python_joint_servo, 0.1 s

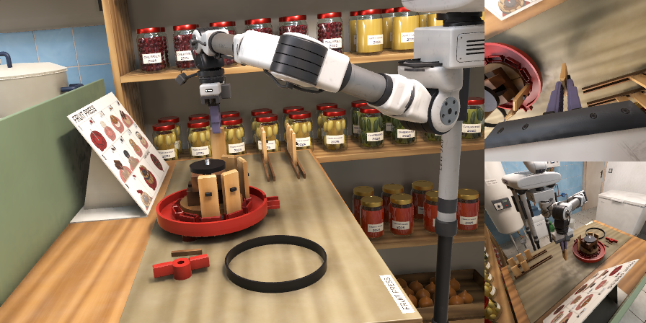R joints -30 112 84 92 67 95 -58, 725 -177 180, -1 0 -100, -11 -99 0, 9. Torso joints 620. Base. Camera 669 1052 432, 0 -96 -27, -100 2 -8
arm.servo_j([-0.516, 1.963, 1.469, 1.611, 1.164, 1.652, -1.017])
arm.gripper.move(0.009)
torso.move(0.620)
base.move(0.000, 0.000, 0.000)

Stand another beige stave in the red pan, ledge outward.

arm.servo_j([-0.566, 1.955, 1.468, 1.547, 1.183, 1.676, -1.256])
arm.gripper.move(0.000)
torso.move(0.619)
